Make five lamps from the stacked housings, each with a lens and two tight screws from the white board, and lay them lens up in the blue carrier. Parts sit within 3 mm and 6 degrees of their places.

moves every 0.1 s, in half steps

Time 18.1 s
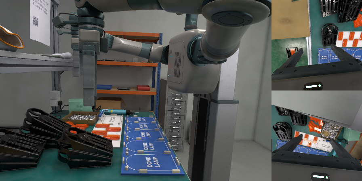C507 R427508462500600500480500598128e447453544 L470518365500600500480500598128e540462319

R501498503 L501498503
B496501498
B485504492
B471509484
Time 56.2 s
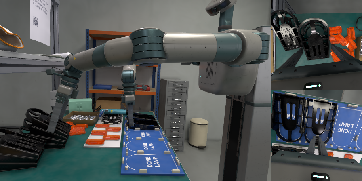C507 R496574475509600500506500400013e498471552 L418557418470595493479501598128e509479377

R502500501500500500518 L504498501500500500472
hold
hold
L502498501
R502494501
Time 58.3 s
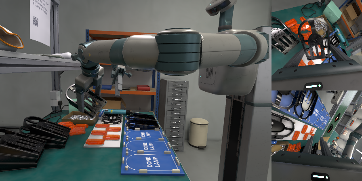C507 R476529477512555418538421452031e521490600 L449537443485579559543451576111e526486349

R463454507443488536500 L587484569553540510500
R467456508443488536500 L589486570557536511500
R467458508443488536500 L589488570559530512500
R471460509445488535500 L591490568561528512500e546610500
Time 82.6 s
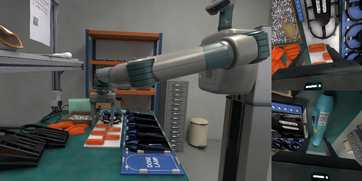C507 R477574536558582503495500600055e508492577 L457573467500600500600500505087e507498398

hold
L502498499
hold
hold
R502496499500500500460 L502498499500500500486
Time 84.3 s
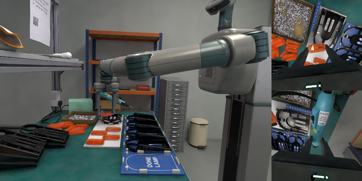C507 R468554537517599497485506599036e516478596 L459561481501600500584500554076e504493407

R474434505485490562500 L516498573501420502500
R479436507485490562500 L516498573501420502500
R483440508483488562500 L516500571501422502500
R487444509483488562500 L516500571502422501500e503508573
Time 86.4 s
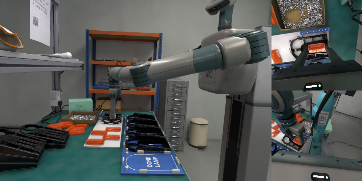C507 R463534545425558468461500592036e564482634 L465572509500600500494500600076e508501435

L503516497
hold
hold
hold
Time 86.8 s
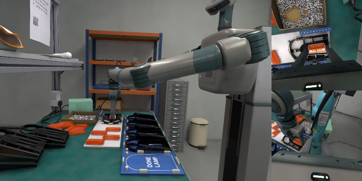C507 R463534545425558468461500592036e564482634 L465573509500600500494500600076e509502435

L504498499500500500510
L504498499500500500503
L504486501
L502468501
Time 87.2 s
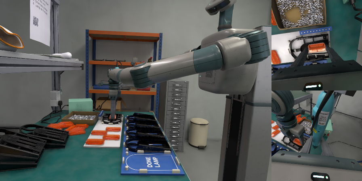C507 R463534545425558468461500592036e564482633 L465572509500600500494500600079e509502435

R498494491 L502446486
R487494478e472500488 L502434461e483464464
R469494454 L501440426e482472429
R446494430 L499460388e487490393
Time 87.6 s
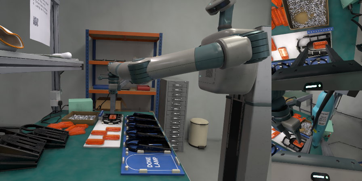C507 R460534540425558468461500592036e560483632 L465563502499600500494500600079e506497429

R433494409 L501482359e493502372
R425494403498500501500 L500492347501500498500
R433492411 L502494345
R448492430 L504494348
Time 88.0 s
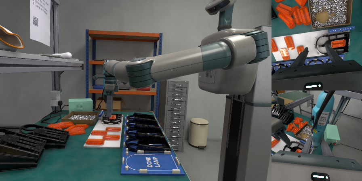C507 R447534525425558468461501592036e542486621 L464561476499600500494500600079e506498404

R469494454 L503494366499502498500
R486498475 L502494393
L502496430
R501498498 L504498464
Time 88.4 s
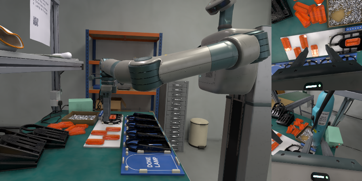C507 R444535521425558468461501592036e536488616 L464561459500600500495500600079e509499388

L504498485
hold
hold
hold
R501500496502498501500
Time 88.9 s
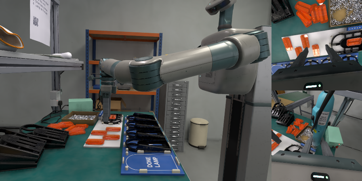C507 R443535521425558468461501592036e536488616 L464561458500600500495500600079e510499386

R499506496
R499508496
R501508496
R503504497
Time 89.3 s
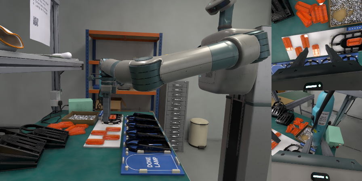C507 R443537521425558468461500592036e536489615 L464561458501600500495500600079e510499386

R504500499
R504486499
R507474496
R520470480
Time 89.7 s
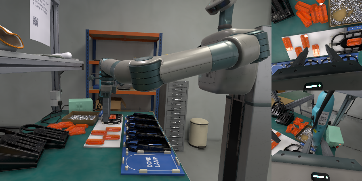C507 R443537521425558468461500592036e536489616 L464561458501600500495500600079e510499386

R537474462 L502498499
R558486439
R572494424
R577502421
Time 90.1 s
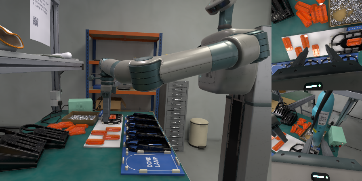C507 R451535513425559468461500592036e533490613 L464561458501600500495500600079e510499386

R572506426e467526460
R560508438
R549506449
R534506466
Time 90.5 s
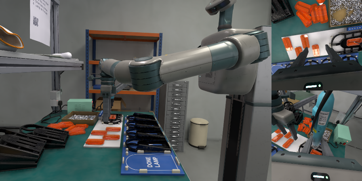C507 R461537502425558469461500592036e528495606 L464561458501600500495500600079e510499386

R520506480
R509504490
R505502495
R505502495
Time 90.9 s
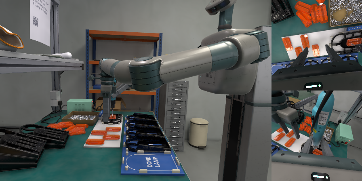C507 R463539500425559468461500592036e527496605 L464561458501600500495500600079e510499386

R505502495
hold
hold
hold
R503500497
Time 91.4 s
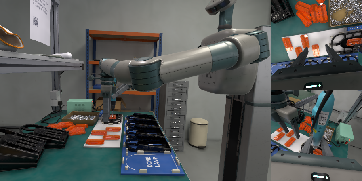C507 R463540500425559468461500592036e527497605 L464561458501600500495500600079e510499386

R502506499
R504510499
R504508499
R504502499
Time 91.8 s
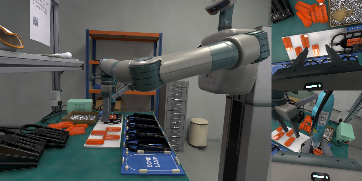C507 R463542500425558468461500592036e528498605 L464561458501600500495500600079e510499386

R504498501
R504496501
R504498499
R505500497
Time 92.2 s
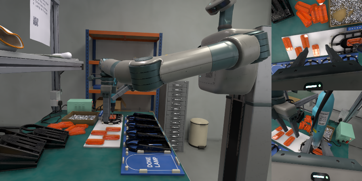C507 R463542501425558468461500592036e528499606 L464561458501600500495500600079e510499386

R505504497
R505506497
R505510497
R504512499
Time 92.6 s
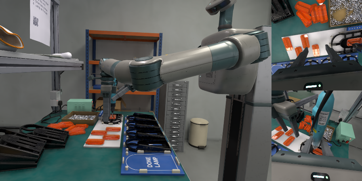C507 R463543501425558468461500592036e529500605 L464561458500600500495500600079e510499386

R502514499
R502512499
R503508497
R503510497
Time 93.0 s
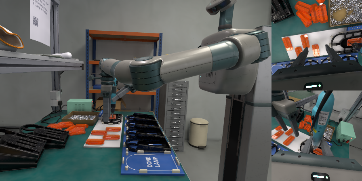C507 R463544501425557468461500592036e529501606 L465561458500600500495500600079e510499386

hold
hold
R502494499
R498478499
R480460505
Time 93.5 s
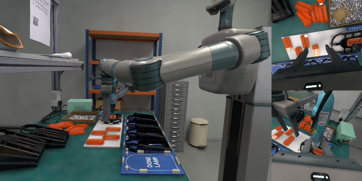C507 R463544501425558468461500592036e529500606 L464561458501600500495500600079e510499386

R458448511
R430446521
R416454527
R421466524
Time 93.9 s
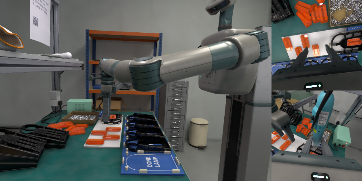C507 R452537504426559468460500592036e528493607 L464561458500600500495500600079e510499386

R441476519
R468488512
R486496505
R498500499
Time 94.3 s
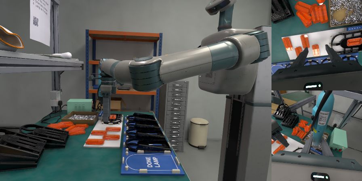C507 R444535507426558468460501592036e527491607 L464561458500600500495500600079e510499386

hold
hold
hold
hold
R502500501
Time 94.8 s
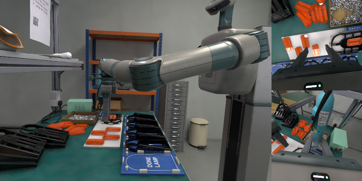C507 R444535507425558468461500592036e527491607 L464561458501600500495500600079e510499386

R502504501
R502508501502502501500
R502508501
R502506499
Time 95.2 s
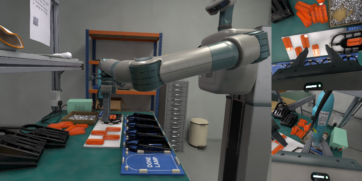C507 R444537507425559469461500592036e527492606 L464561458501600500495500600079e510499386

R502502499499500502500
R502488499
R508474500
R526470511e509482513
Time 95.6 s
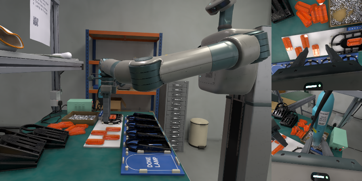C507 R444536507425558469461500592036e527492607 L464561458501600500495500600079e510499386

R550476522e524484527
R572492534e540490542
R583504539e552502547
R577512537
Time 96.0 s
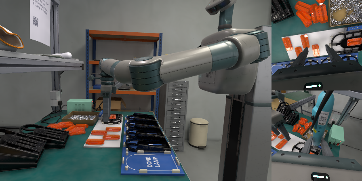C507 R456535514425558469462500592036e533490613 L464561458501600500495500600079e510499386

R564514530
R539512517
R521510508
R508508500
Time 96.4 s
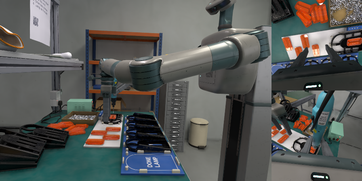C507 R462538517425558469461500592036e539492618 L464561458501600500495500600079e510499386

R504506499
R502504499
R502502499
hold
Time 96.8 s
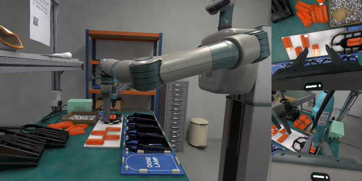C507 R462540517425558469461500592036e540493618 L464561458501600500495500600079e510499386

hold
hold
R503500497 L502498509500514500460
R503506497 L503500519500534500460
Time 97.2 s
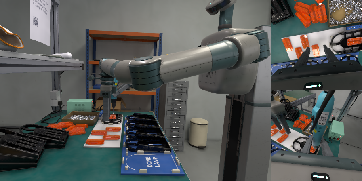C507 R462540517425558469461500592036e540493618 L464561459501600500499500600046e510499387

R502510499 L505500536500562500470
R502508499 L507502552502584501500e485486541
R502508499 L506502562502598501500
R503508497 L508504564500606500500
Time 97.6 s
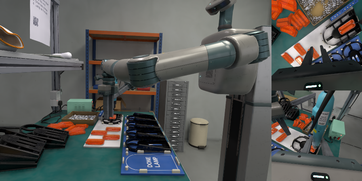C507 R462543517425558469461500592036e540494618 L465562468501600500547500588031e507497393

R503508497 L507502566500608500500
R504510499 L507504566500610500500
R502514499 L506504564502608501500
R502514499 L507504560502602501500e491486556
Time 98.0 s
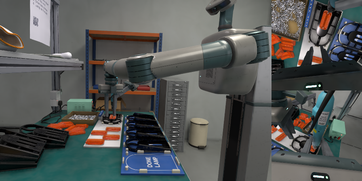C507 R462544517425558468461499592036e540496617 L466563479501600499591499541031e505495403

R502512499 L505502549501584502500
R502510499 L505500536499564502500
L503500519500538500500
hold
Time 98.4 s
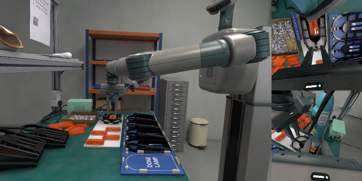C507 R462544517424557469461499592036e540496617 L467563486500600499600500506031e504493410

hold
hold
hold
R501490498 L500512500502500501500
R501468504 L496528501502502501500
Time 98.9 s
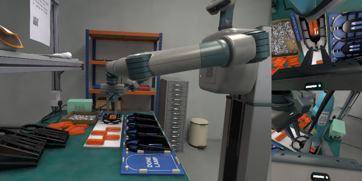C507 R462544517424557469461499592036e540496617 L466563486500600500600500506031e504493410

R502450532 L498540499
R505440568 L501542498
R509448606 L504540499
R509460627 L504536499
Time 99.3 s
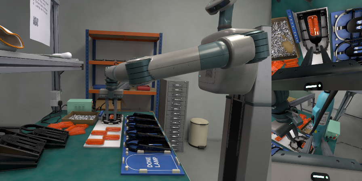C507 R462537526425559469461500592036e548489624 L466571486500600500600500505031e505497411

R508474618 L502524499
R507480591
R505486551500500500500 L501502498
hold
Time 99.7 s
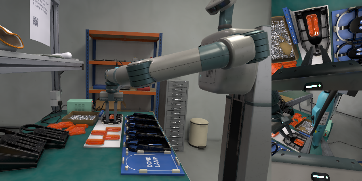C507 R463534544425558468461500592036e563482633 L466574486500600500600500505031e506499411

hold
hold
hold
hold
L502498499499500502469
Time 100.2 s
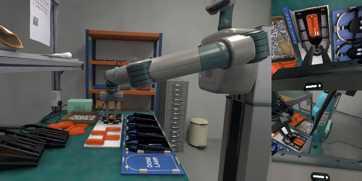C507 R463534545426559468461500592036e564482633 L466574486500600500600500505031e506499411

hold
hold
hold
L502494499
L502478499
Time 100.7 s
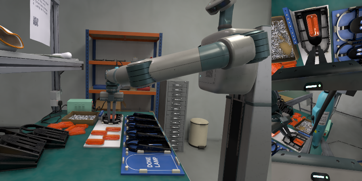C507 R463534545426559468461500592036e564482633 L466574486500600500600500505013e506499411

L503454497502502501500
L506426487502506501500
L512412472502512501500
L526430434501528498500e498460431
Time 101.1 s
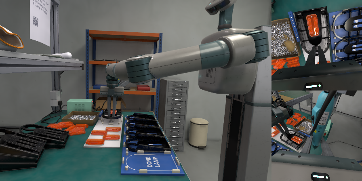C507 R463534545426559468461500592036e564482633 L466564484499600500600501502013e505494407

Re496494499 L538458398501544498500e510474395
L548484370501554498500e520484371
L550494360501560498500
L553498357499562498500
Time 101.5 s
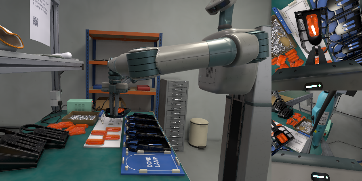C507 R463534544426559468461500592036e563481633 L473559465499600501596501473013e508490386

L554500359499562498500
L554500359499562498500
L555500357501562498500
L553500357501562498500
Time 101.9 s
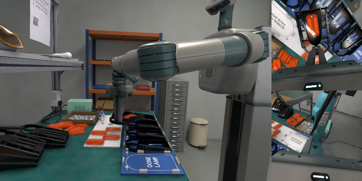C507 R463534545426559468461500592036e564481634 L481559441500600500579500439013e517489363

L553500357500562500500
L553498359500562500500e584480388
L553498359500562500500e591480394
L553498359499562498500e598478396
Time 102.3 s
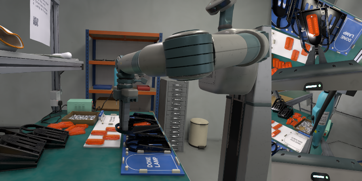C507 R463534544426559468461500592036e564481634 L490559417499600501551501414013e532486342

L553500359499562498500e602480405
L551502365501560498500
L548506374500556500500
L538520407500540500500
